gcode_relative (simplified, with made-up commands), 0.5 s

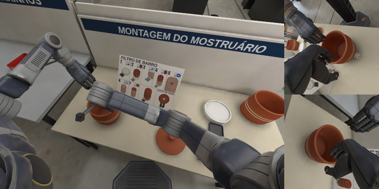R 404 169 206, 3 -27 -96, 70 69 -18, 36, tips 15 22 124, 21 72 125, 4 72 125, -13 73 121, -28 75 109. L 536 310 240, 27 -3 -96, 70 70 17, 36, tips 15 -22 124, 21 -72 125, 4 -72 125, -12 -73 122, -27 -75 109. Base. Head 0 54. Camera 107 2 737, 58 0 -81, 0 -100 0

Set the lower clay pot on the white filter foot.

T1 G91 G1 X-1.1 Y-2.3 Z-51.4 A0.4 B0.0 C0.0 S27.0
T1 M100 (thumb) 0.0 5.5 -0.1
T1 M100 (index) 0.0 -5.7 0.3
T1 M100 (middle) 0.0 -6.8 0.3
T1 M100 (ring) 0.0 -5.3 0.0
T1 M100 (little) -0.1 -5.9 0.0
T2 G91 G1 X-14.6 Y-25.2 Z-66.4 A0.0 B0.0 C0.0 S32.3
T2 M100 (thumb) -0.2 -4.9 -0.1
T2 M100 (index) 0.0 2.0 0.7
T2 M100 (middle) 0.0 1.2 -0.1
T2 M100 (ring) 0.0 2.2 0.0
T2 M100 (little) -0.1 2.7 -0.1
